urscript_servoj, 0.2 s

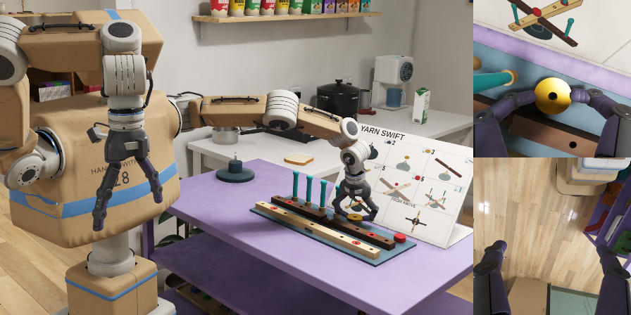R joints 158 21 -137 91 -80 59 48, 374 -288 326, 0 0 -100, 0 100 0, 126, tips 0 -74 146, 0 74 147. L joints 103 10 128 56 43 36 17, 472 565 25, -4 27 -96, 99 13 0, 43, tips 0 31 131, 0 -28 131. Torso joints 433. Base. Camera 1021 -933 705, -52 80 -30, 83 55 1
servoj([2.7649, 0.3622, -2.3941, 1.5798, -1.4036, 1.0221, 0.8391]) # right
rq_move(0) # right
set_thumb([0.000, -0.074, 0.146]) # right
set_index([0.000, 0.074, 0.147]) # right
servoj([1.8011, 0.1752, 2.2397, 0.9788, 0.7455, 0.6344, 0.2971]) # left
rq_move(169) # left
set_thumb([0.000, 0.031, 0.131]) # left
set_index([0.000, -0.028, 0.131]) # left
set_torso([0.433])
set_base([0.000, 0.000, 0.0000])

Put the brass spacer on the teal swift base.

servoj([2.7648, 0.3632, -2.3935, 1.5807, -1.4033, 1.0214, 0.8401]) # right
servoj([1.8530, 0.1663, 2.2178, 1.0024, 0.7718, 0.6629, 0.2897]) # left
rq_move(201) # left
set_thumb([0.000, 0.014, 0.123]) # left
set_index([0.000, -0.005, 0.118]) # left
set_base([0.000, 0.000, -0.0001])
